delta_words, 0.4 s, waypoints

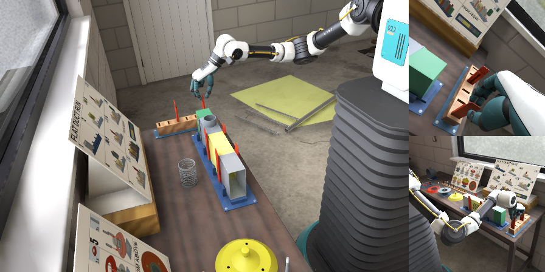R -66 606 1192, -8 100 -2, -96 -9 -26, 14, tips 15 32 125, 24 61 126, 6 61 125, -10 40 66, -21 39 60. Base. Camera 1521, -6 56 83, 99 10 0

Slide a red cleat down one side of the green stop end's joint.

R left 1 down 8 tipaway 1 close 7t500506500i500494500m500496501r500500500l499500499
